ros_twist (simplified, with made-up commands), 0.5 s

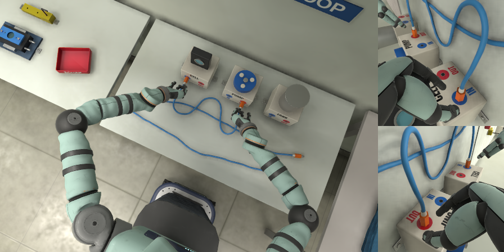R 629 -51 80, 76 -15 -63, 7 99 -14, 17, tips 13 19 104, 13 60 105, 6 37 62. L 625 240 84, 75 20 -63, -15 98 14, 18, tips 13 -18 104, 13 -60 106, 6 -36 62. Base. Camera 287 47 1214, 17 7 -98, 41 -91 0

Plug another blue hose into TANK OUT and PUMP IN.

right_twist: {linear: {x: -0.026, y: -0.106, z: 0.011}, angular: {x: 0.00, y: 0.01, z: -0.48}}
right_gripper: {position: 0.017}
right_thumb: {thumb_x: 0.000, thumb_y: 0.000, thumb_z: 0.000}
right_index: {index_x: 0.000, index_y: 0.000, index_z: 0.000}
right_middle: {middle_x: 0.000, middle_y: 0.000, middle_z: 0.000}
left_twist: {linear: {x: -0.034, y: 0.031, z: 0.008}, angular: {x: 0.00, y: -0.01, z: 0.72}}
left_gripper: {position: 0.018}
left_thumb: {thumb_x: 0.000, thumb_y: 0.000, thumb_z: 0.000}
left_index: {index_x: 0.000, index_y: 0.000, index_z: 0.000}
left_middle: {middle_x: 0.000, middle_y: 0.000, middle_z: 0.000}
cmd_vel: {linear: {x: 0.000, y: 0.000}, angular: {z: 0.000}}
